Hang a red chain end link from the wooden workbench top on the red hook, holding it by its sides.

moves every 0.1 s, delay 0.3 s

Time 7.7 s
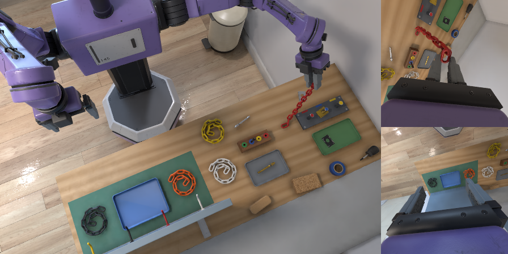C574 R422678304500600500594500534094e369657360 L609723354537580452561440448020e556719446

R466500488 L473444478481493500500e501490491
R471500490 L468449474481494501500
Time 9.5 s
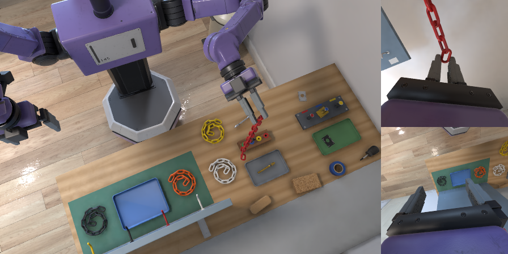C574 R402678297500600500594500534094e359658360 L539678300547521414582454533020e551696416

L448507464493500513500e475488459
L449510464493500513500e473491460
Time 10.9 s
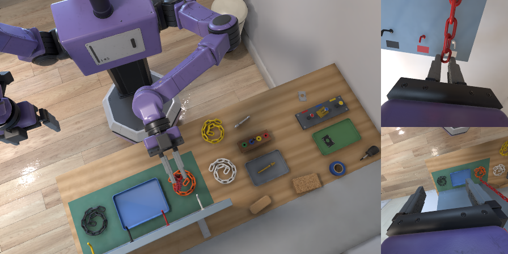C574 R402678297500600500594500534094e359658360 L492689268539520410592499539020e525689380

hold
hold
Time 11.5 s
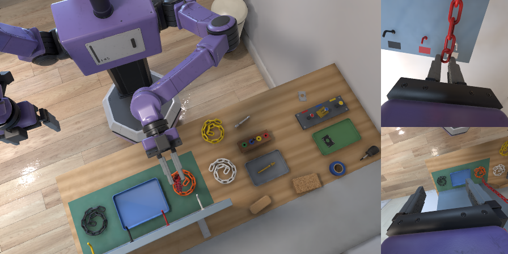C574 R402678297500600500594500534094e359658360 L492689267539521410592500539020e525689380

hold
L496500495
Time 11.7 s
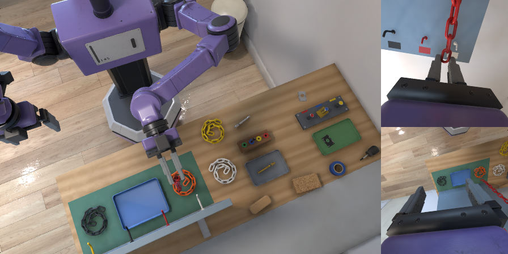C574 R402678297500600500594500534094e359658360 L492689267539521410592500539020e525689380

L491501490
L485503484e483504485
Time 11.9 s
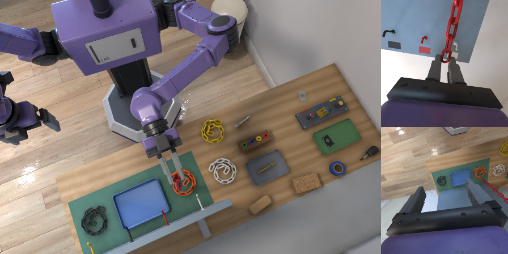C574 R402678297500600500594500534094e359658360 L492689267539521410592500539020e525689380

L481503480
L478503478
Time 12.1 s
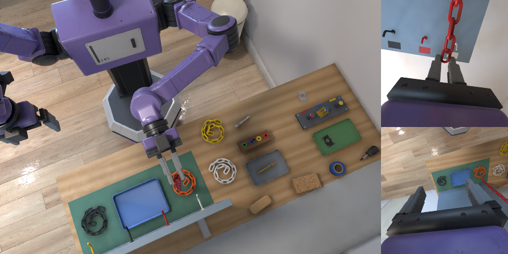C574 R402678297500600500594500534094e359658360 L491689267539521410592500540020e523689378

L478503477
L483504477
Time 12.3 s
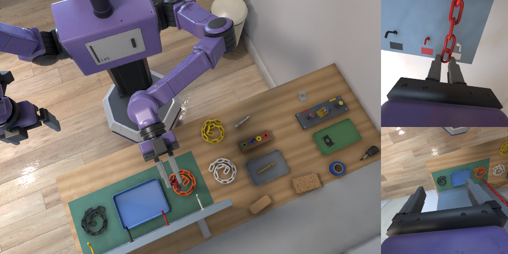C574 R402678297500600500594500534094e359658360 L488690263539521410592500540020e520690375

L489504479
L496503482
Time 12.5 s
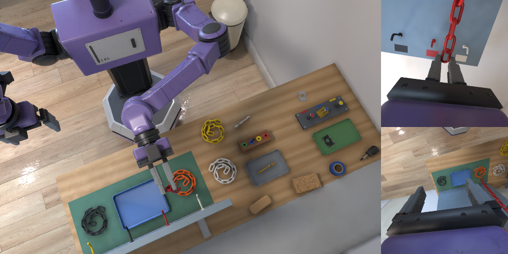C574 R402678297500600500594500534094e359658360 L483690258539521410592500540020e514691372

L501503486
L504502489
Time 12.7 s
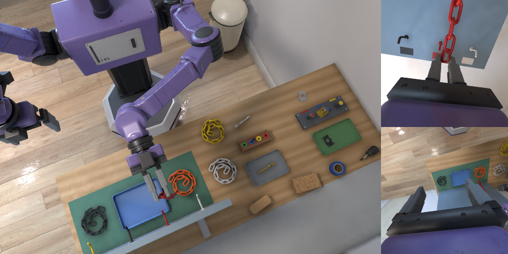C574 R402678297500600500594500534094e359658360 L481691254539521410592500540020e510692369

L504503491
L504504493e498507496
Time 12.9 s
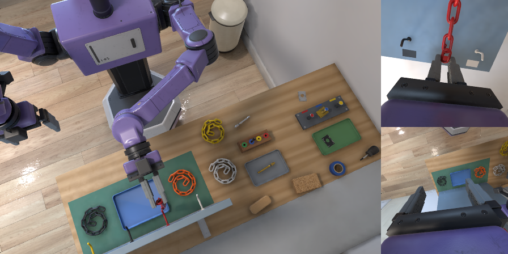C574 R402678297500600500594500534094e359658360 L481692251539521410592500540020e507692368

L503506494
L502507495
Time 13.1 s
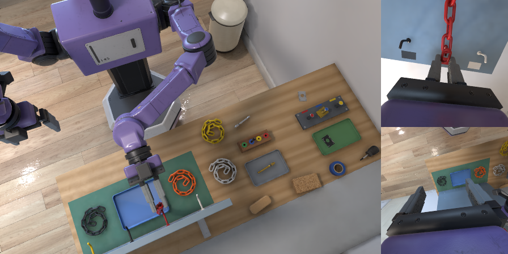C574 R402678297500600500594500534094e359658360 L481692249539521410592500540020e506693367

L502508495
L502508495
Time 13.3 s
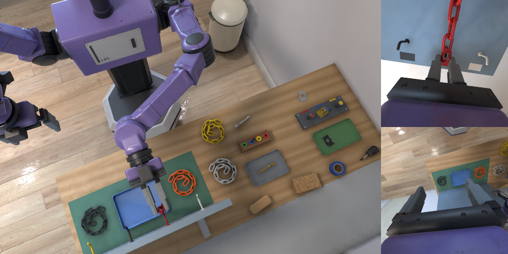C574 R402678297500600500594500534094e359659360 L482693248539521410592500539020e506694367

L502507494
L503506493
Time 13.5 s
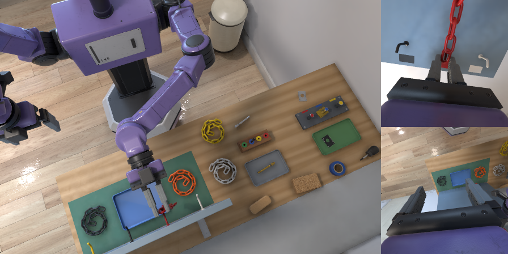C574 R402678297500600500594500534094e359659360 L483695247539521410592500540020e506695366

L504505494
L503503496
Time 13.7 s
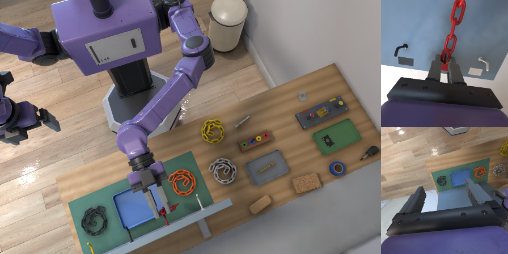C574 R402678297500600500594500534094e359659360 L483696246539521410592500539020e506696366

hold
hold
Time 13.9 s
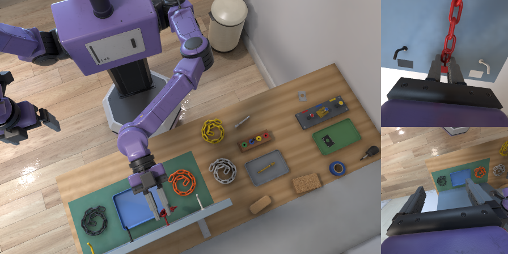C574 R402678297500600500594500534094e359659360 L483697244539521410592500540020e505697365

hold
hold
